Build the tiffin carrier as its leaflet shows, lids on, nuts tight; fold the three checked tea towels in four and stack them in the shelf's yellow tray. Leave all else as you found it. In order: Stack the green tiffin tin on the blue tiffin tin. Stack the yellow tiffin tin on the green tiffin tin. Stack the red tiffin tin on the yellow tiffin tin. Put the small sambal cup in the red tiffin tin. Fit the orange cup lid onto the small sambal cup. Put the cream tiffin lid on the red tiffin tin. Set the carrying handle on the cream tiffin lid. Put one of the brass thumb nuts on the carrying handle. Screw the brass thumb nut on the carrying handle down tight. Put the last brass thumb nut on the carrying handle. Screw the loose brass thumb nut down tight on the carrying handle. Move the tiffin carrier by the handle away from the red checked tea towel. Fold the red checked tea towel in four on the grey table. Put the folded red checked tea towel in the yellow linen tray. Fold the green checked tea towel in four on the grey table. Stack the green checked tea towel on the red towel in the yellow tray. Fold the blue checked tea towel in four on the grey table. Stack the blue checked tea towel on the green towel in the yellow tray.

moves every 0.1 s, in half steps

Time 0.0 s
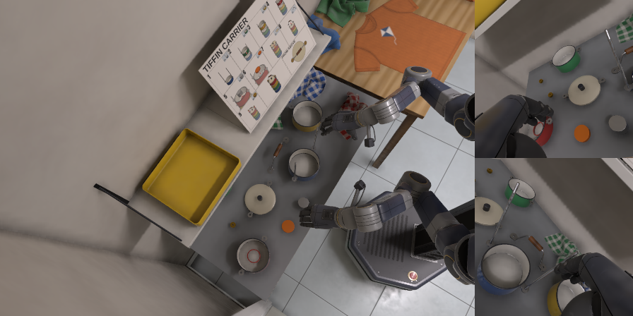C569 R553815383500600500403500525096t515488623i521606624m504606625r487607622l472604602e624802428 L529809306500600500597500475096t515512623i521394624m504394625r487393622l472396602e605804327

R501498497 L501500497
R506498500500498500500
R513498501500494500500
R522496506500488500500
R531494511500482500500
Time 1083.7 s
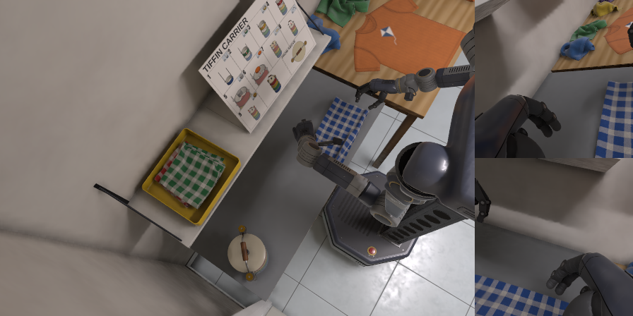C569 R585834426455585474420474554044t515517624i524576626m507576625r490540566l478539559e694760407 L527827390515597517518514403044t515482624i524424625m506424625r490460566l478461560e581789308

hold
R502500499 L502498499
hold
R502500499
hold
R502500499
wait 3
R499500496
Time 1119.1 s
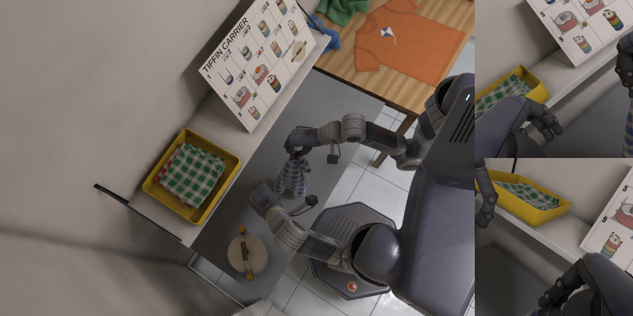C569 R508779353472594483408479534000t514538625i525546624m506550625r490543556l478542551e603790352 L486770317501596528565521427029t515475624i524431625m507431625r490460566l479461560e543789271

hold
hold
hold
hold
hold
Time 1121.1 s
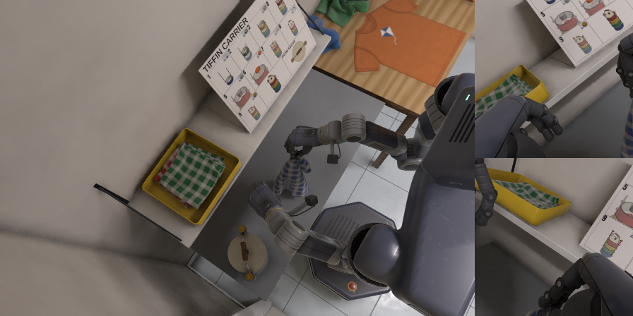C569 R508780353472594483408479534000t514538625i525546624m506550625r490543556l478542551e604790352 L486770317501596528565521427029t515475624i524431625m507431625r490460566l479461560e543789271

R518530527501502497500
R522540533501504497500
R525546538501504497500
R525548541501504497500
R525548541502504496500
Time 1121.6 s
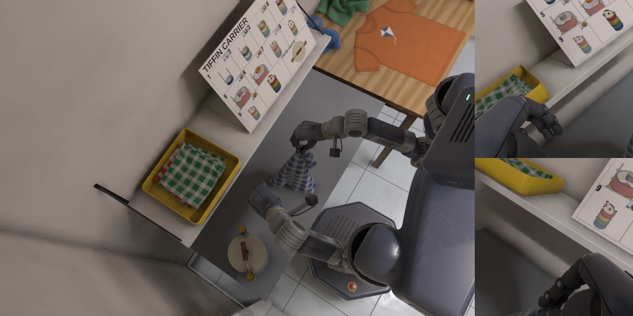C569 R514793364475595484409482537000t514538625i525546624m506550625r490543556l478542551e616789352 L487770317501596528565521427029t515475624i524431625m507431625r490460566l479461560e543789271

R525548541502504496500
R525548541502504496500
R525550541502504496500
R525548541501502497500
R525548541501504497500
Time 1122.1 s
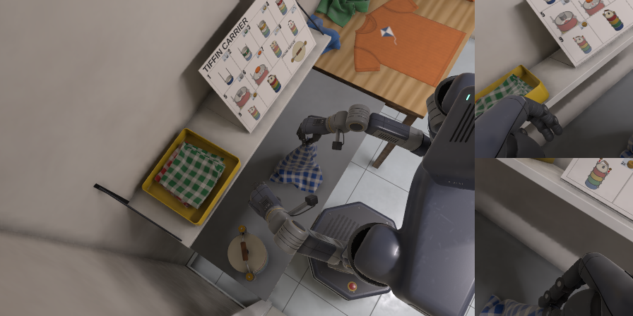C569 R521806375478596486410485540000t514538625i525546624m506550625r490543556l478542551e625787351 L486770317501596528565521427029t515475624i524431625m507431625r490460566l479461560e543789271

R525548541502504496500
R525548541502504496500
R525546541502504496500
R525548541501504494500
R526548543501504494500e506498501
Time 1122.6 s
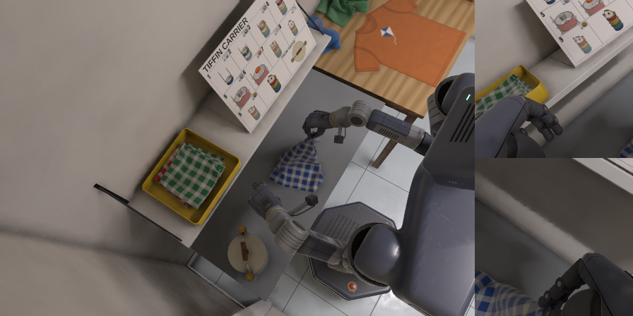C569 R527820387482598488411489543000t514538625i525546624m506550625r490543556l478542551e629786349 L487770317501596528565521427029t515475624i524431625m507431625r490460566l479461560e543789271

R526546543502504496500
R526546543502504496500
R526546543502506496500
R523546542502506496500
R523546542502504496500
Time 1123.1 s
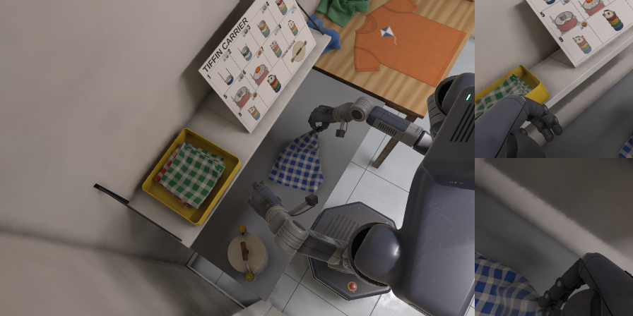C569 R534833399485598490412491547000t514538625i525546624m506550625r490543556l478542551e629786349 L487770317501596528565521427029t515475624i524431625m507431625r490460566l479461560e543789271

R523544542502504496500
R524542544502504496500
R525538546502504496500
R525536546502506496500
R525534546502506496500
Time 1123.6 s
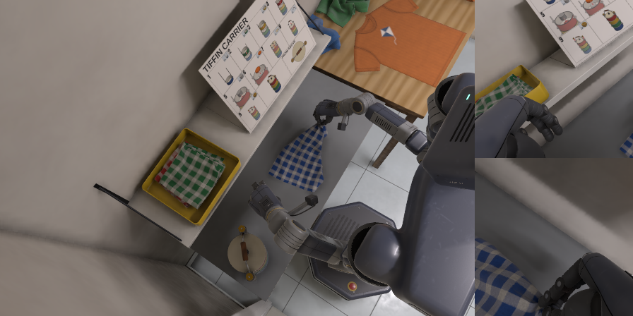C569 R541845412488599492414494551000t514538625i526546624m506550625r490543556l478542551e623787348 L487770317501596528565521427029t515475624i524431625m507431625r490460566l479461560e543789271

R524532544502506496500
R522528545502506496500
R524526547502506496500
R525524546502506496500
R525522546502506496500
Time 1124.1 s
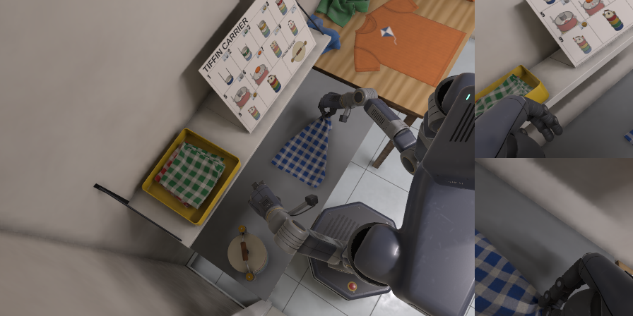C569 R547852425491599494417496555000t514538625i526546624m506550625r490543556l478542551e610789348 L487770317501596528565521427029t515475624i524431625m507431625r490460566l479461560e543789271

R526518547502504496500
R526516547501504497500
R524512544501502497500
R524508544501502497500
R527506545501502497500e440488537
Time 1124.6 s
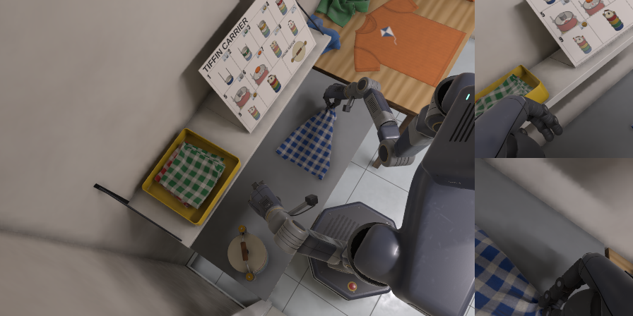C569 R554856438493600494418498557000t514538625i526546624m506550625r490543556l478542551e593789354 L486770317501596528565521427029t515475624i524431625m507431625r490460566l479461560e543789271

R527506545501502497500
R526508543501502497500
R527508545
R526506543501502497500
R525504541
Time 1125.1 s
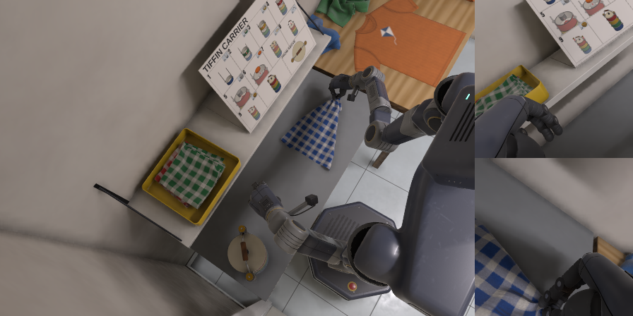C569 R561859449495600494419499559000t514538625i526546624m506550625r490543556l478542551e582785367 L487770317501596528565521427029t515475624i524431625m507431625r490460566l479461560e543789271

R520504535
R516502525
R510500512
hold
hold
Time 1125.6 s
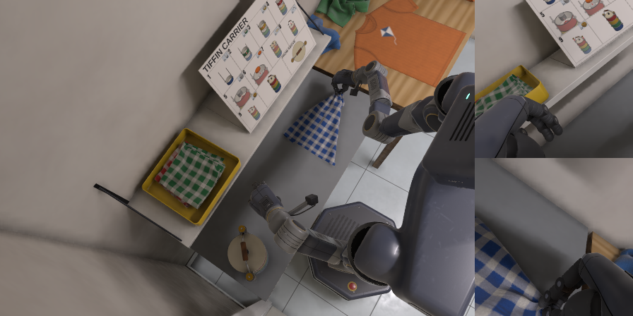C569 R564859455495600494419500559000t514538625i526546624m506550625r490543556l478542551e581782374 L487770317501596528565521427029t515475624i524431625m507431625r490460566l479461560e543789271

hold
R501500497500502500500
L506504501
L511514509
L520526516498498501500
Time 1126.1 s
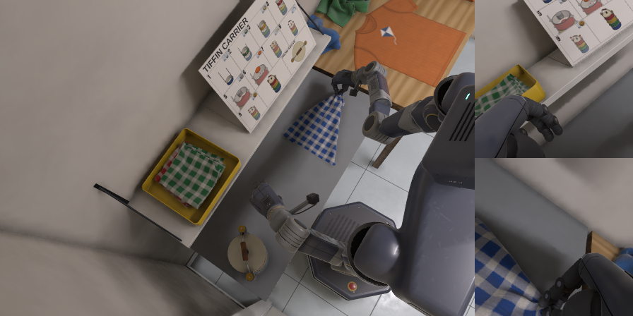C569 R564860455495600494420500560000t514538625i526546624m506550625r490543556l478542551e581783374 L488773319501596528565520427029t515475624i524431625m507431625r490460566l479461560e546790269

L528538525496498501500
L536550533
L544560541496500498500
L549566545494500499500i500501500
L549570549494500499500
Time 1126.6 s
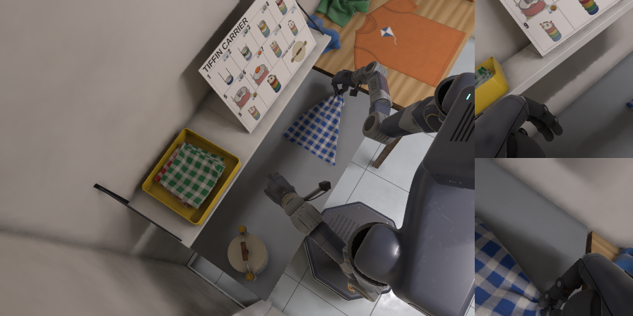C569 R564860455495600494420500559000t514538625i526546624m506550625r490543556l478542551e581783374 L499788329502597523565516426029t515475624i524431625m507431625r490460566l479461560e558788254

L549570549494500499500t500497500m500501500
L550570546494500499500t500492498i500503499m500503499r500500498l500500498
L550568546496498498500t500497500i500501500m500501500r500501500l500500499
L550566546496498498500t500502500i500499500r500500501l501500500
L551566545494498499500t500504501i500499501r500500501l500500501
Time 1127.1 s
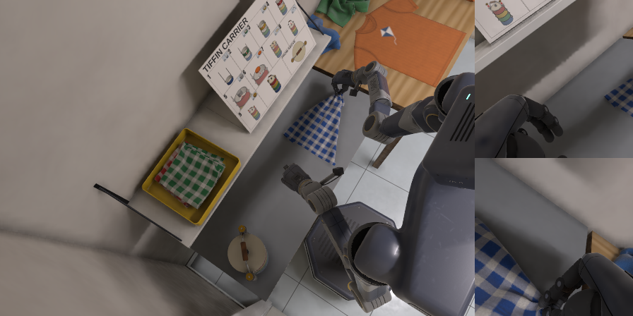C569 R564860455495600494420500559000t514538625i526546624m506550625r490543556l478542551e581783374 L513808343503598517566511426025t515472624i524432625m507432625r490460566l479461559e558786246

L553564544494496499500
L553562544496496498500
L552560542497496499500
L552560540496494501500
L552558540494494499500
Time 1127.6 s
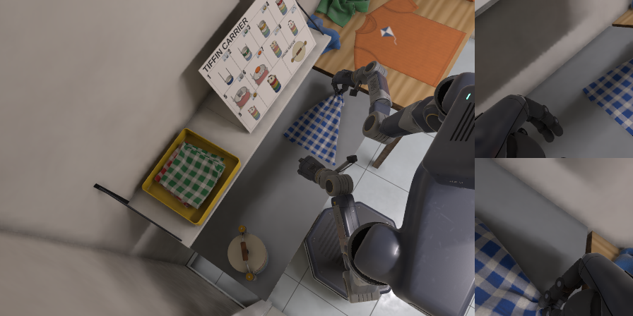C569 R564860455495600494420500559000t514538625i526546624m506550625r490543556l478542551e581783374 L527825355503599512570507429027t515474624i524432626m507432625r490460566l478461560e552788250

L552558540494494499500
L551560541494494499500
L552558540496494498500
L552558540496494498500
L552558540496494498500
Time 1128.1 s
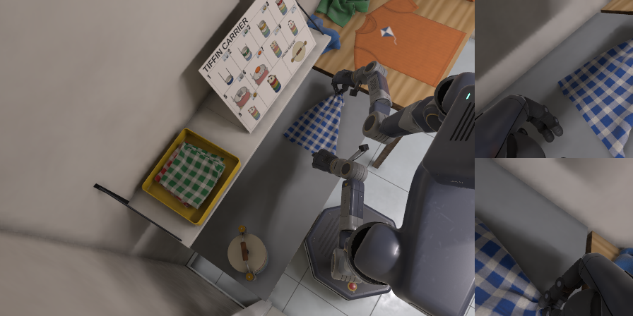C569 R564860455495600494420500559000t514538625i526546624m506550625r490543556l478542551e581783374 L542842366504600507574502432027t515474624i524432626m507432625r490460566l478461560e544790264

L550558539496494498500
L540556536494496499500
L528552532496496501500
L519548526498494501500
L515546519
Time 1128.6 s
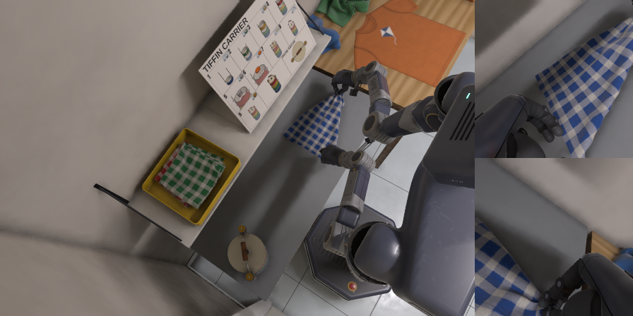C569 R564860455495600494420500559000t514538625i526546624m506550625r490543556l478542551e581783374 L550857376503600504577500436027t515474624i524432626m507432625r490460566l478461560e541787283

L510542512500498500500
L504536507
L501530502
L501524497
L501518497
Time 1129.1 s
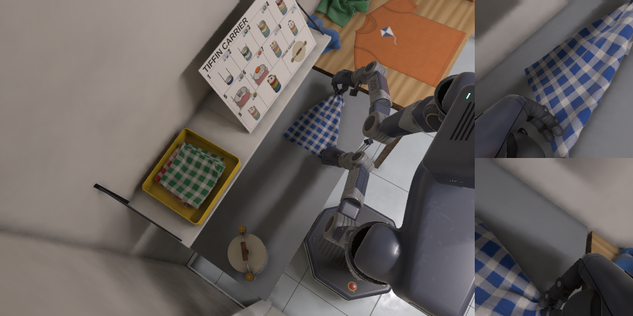C569 R564860455495600494420500559000t514538625i526546624m506550625r490543556l478542551e581783374 L551866377503600504577500436027t515474624i524432626m507432625r490460566l478461560e542786290

L501514497
L501508497
hold
Lm500499501
L501502497
Li500499500
Lt500495500i500506500m500503501
Lm500504501
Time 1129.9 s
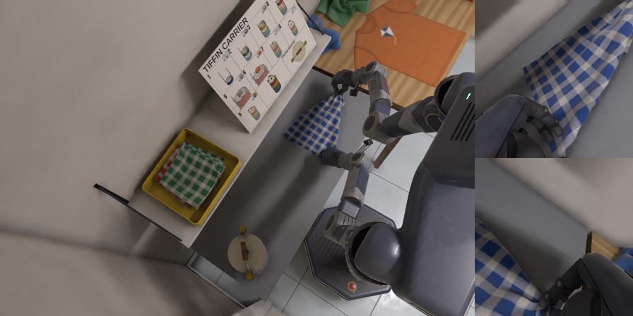C569 R564860455495600494420500559000t514538625i526546624m506550625r490543556l478542551e581783374 L551867378503600504577501436022t515472624i524435626m506434625r490460566l478461560e543785291

hold
Lt500496500i500506499m500504500
Li500506499m500504500
Lt500496500i500505500m500504501
Lt500496500i500504500m500503501
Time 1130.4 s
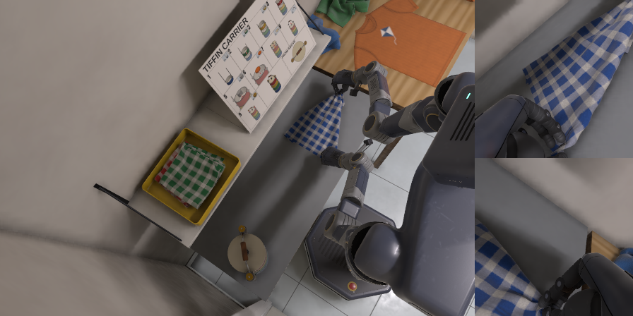C569 R564860455495600494420500559000t514538625i526546624m506550625r490543556l478542551e581783374 L551867378503600504577500436010t515467624i524443625m506442625r490460566l478461560e543785291

Lt500496500i500504500m500504501
Lt500496500i500505500m500504500
Lt500495500i500505500m500504500
Lt500495500i500505500m500504501
Lt500494500i500506499
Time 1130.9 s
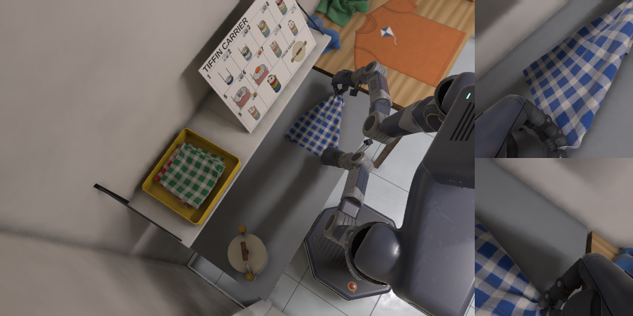C569 R564860455495600494420500559000t514538625i526546624m506550625r490543556l478542551e581783374 L551867378503600504577500436001t515463625i525448626m506447625r490460566l478461560e543785291

Lt500498499m500505500
Lm500506500
Lt500491497i498504498m500503498
Lt501483495i497506497m499504497r500500498l501499498
Lt502476492i496509496m499506495r500500497
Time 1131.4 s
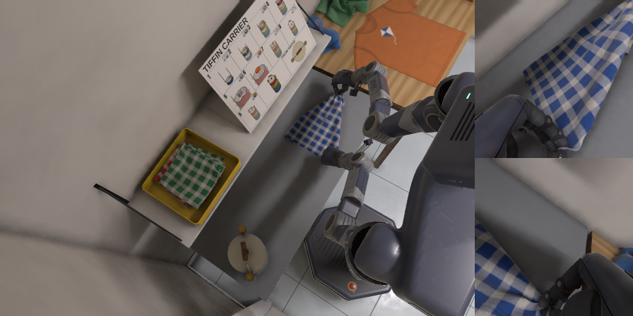C569 R564860455495600494420500559000t514538625i526546624m506550625r490543556l478542551e581783374 L551867378503600504577500436000t515462625i524449625m506450625r490460565l479461559e543785291

Lt502477492r500500497l501499497
Lr500500497
L499504496r500500497l500500498
Lr500500497l500500498
Lr500500497l500500498
Lr500500497l500499498
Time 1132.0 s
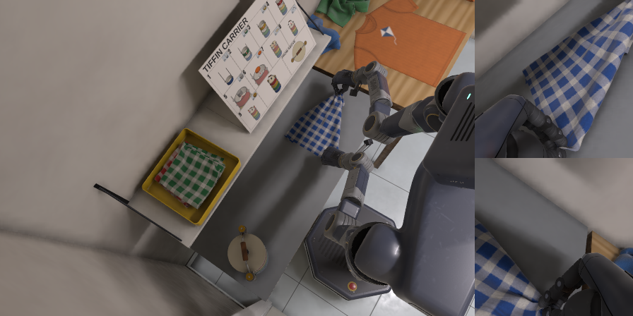C569 R564860455495600494420500559000t514538625i526546624m506550625r490543556l478542551e581783374 L552867378503600504577500436000t515461625i524449626m506450625r490460560l479460555e543785291

Ll500499498
Lr500499498l500499498
L499506496l500499498
Lr500499498
Lr499499499
Ll500500499
Lr499498499
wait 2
R498488494 L497494492500500500500
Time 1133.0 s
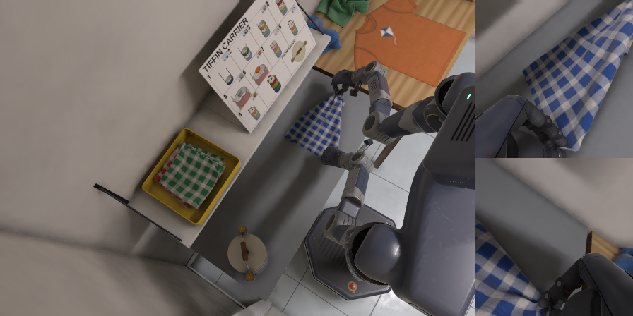C569 R564860455495600494420500559000t514538625i526546624m506550625r490543556l478542551e581783374 L552867378503600504577500436000t515461625i524449626m506450625r489457556l478458551e543785291

R495478489 L495482492500502500500
R495472484 L495470492502504499500
R496470479 L494464487
R496468469500498500500 L490460485503502501500
R495466463501496502500 L485458481503504501500m499508496
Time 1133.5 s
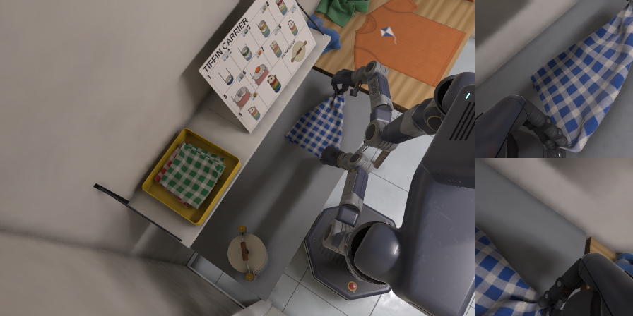C569 R563853451496600494419500559000t514538625i526546624m506550625r490543556l478542551e583785366 L550860376504600505576501435000t515461625i524449626m506449625r489457556l478458551e541787283

R496464457501494504500e519512456 L478458474503506501500
R495464453502492506500e526512456 L470458469506506501500
R495464453502492506500 L465456465506504501500
R495464453501494504500 L466456463504504502500
R494464451501494504500 L466458463505506504500
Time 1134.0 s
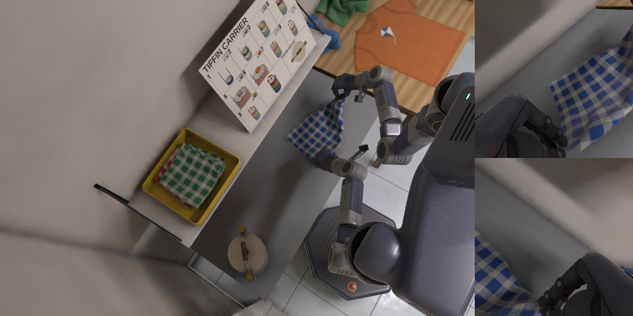C569 R561843439492600496416496554000t514538625i526546624m506550625r490543556l478542551e593789354 L541848368503600509572504431000t515461625i524449626m506449625r489457556l478458551e543790267

R494466451501492504500 L466458463505506504500
R497468452501492504500 L466460463504504502500
R497470452501492504500 L466462463503504501500
R496472450501492504500 L466464460504506499500
R496472450499492503500 L467464457504506499500
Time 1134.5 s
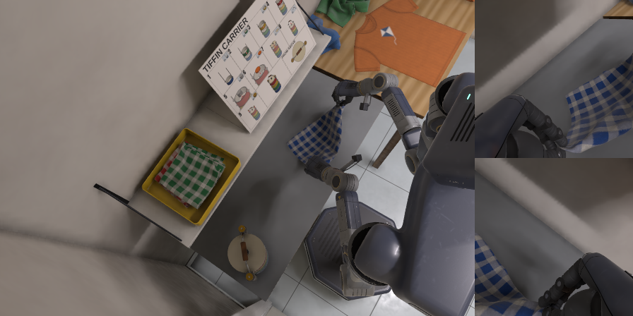C569 R559834426489599496412492547000t514538625i525546624m506550625r490543556l478542551e615789346 L532837358503599512569507428000t515461625i524449626m506449625r489457556l478458551e551788253

R498474449499492503500 L469466456503506501500
R498476449499492503500 L470470455503506501500
R499478448498490501500 L469472453502506499500e518488462
R498480449500490500500 L469472453502508499500
R498480449500492500500 L472474454502508499500
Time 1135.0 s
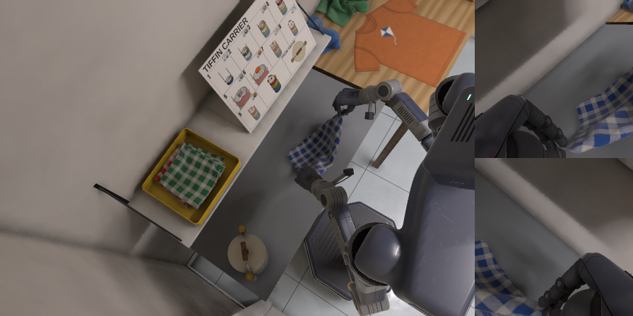C569 R558828414488599495409491540000t514538625i525546624m506550625r490543556l478542551e631784343 L524829347504599515565509424000t514461625i524449626m506449625r489457556l478458551e557785242

R500480452498492501500 L474476457502506499500
R499484462498492501500 L478482467502504499500
R498490472 L485488477500504500500
R500494486 L494494487
R502498496500498500500 L499498496
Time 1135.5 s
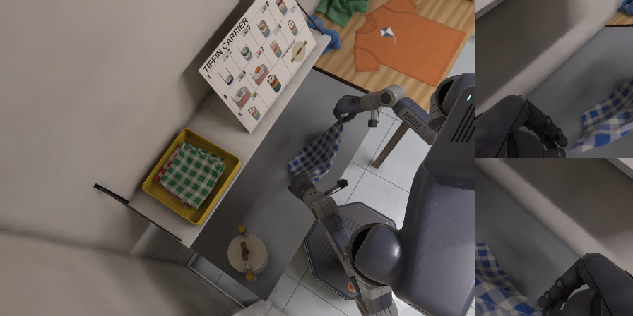C569 R558824403488599493407491535000t514538625i525546624m506550625r490543556l478542551e638781341 L518824338505599515561509421000t514461625i524449626m506449625r489457556l478458551e560783237

hold
hold
hold
hold
R499498498 L501500497
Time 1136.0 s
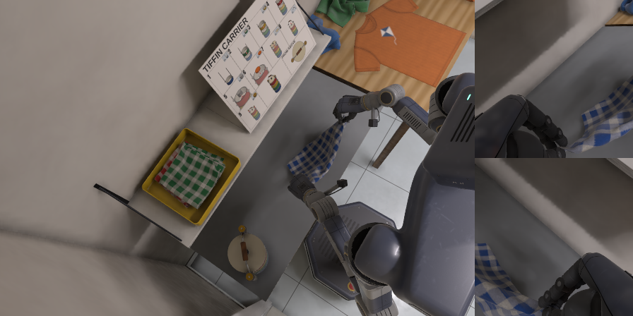C569 R558824403488599493407491535000t514538625i525546624m506550625r490543556l478542551e638781341 L517824338505599515561509421000t514461625i524449626m506449625r489457556l478458551e560783237

hold
L501500497
hold
hold
hold
